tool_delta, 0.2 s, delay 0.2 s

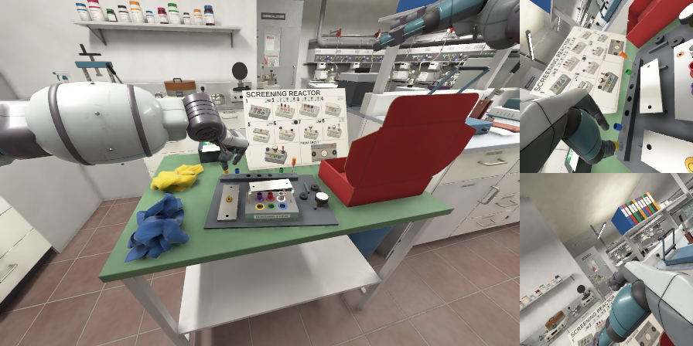R 267 -48 444, -71 26 66, 61 -24 75, 119, tips 21 -14 152, 30 130 154, 6 130 155. L -107 310 552, -29 90 32, -64 7 -77, 12, tips 21 -35 153, 23 -81 155, 9 -54 93. Camera 405, 0 54 84, 100 0 0

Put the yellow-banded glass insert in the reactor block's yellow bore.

R500500500 L480502522503500505501t500500500i500500500m500500500
